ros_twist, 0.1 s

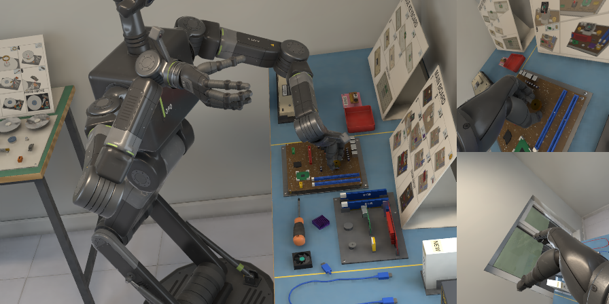R 457 -268 651, 87 49 1, 49 -87 -5, 96, tips 15 -12 123, 21 106 124, 4 106 125, -13 107 122, -28 104 102. L 455 210 46, 1 -1 -100, -13 -99 1, 19, tips 15 -23 125, 15 -70 126, 6 -43 74, -10 -40 66, -21 -39 59. Base. Camera 1125 -1438 1435, -43 68 -59, 89 43 -16

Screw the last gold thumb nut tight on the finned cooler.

right_twist: {linear: {x: 0.000, y: 0.000, z: 0.000}, angular: {x: 0.00, y: 0.00, z: 0.00}}
right_gripper: {position: 0.096}
right_thumb: {thumb_x: 0.000, thumb_y: 0.000, thumb_z: 0.000}
right_index: {index_x: 0.000, index_y: 0.000, index_z: 0.000}
right_middle: {middle_x: 0.000, middle_y: 0.000, middle_z: 0.000}
right_ring: {ring_x: 0.000, ring_y: 0.000, ring_z: 0.000}
right_little: {little_x: 0.000, little_y: 0.000, little_z: 0.000}
left_twist: {linear: {x: -0.001, y: -0.004, z: 0.000}, angular: {x: 0.00, y: 0.00, z: -0.05}}
left_gripper: {position: 0.017}
left_thumb: {thumb_x: 0.001, thumb_y: -0.014, thumb_z: 0.000}
left_index: {index_x: 0.001, index_y: 0.018, index_z: 0.000}
left_middle: {middle_x: 0.000, middle_y: 0.000, middle_z: 0.000}
left_ring: {ring_x: 0.000, ring_y: 0.000, ring_z: 0.000}
left_little: {little_x: 0.000, little_y: 0.000, little_z: 0.000}
cmd_vel: {linear: {x: 0.000, y: 0.000}, angular: {z: 0.00}}
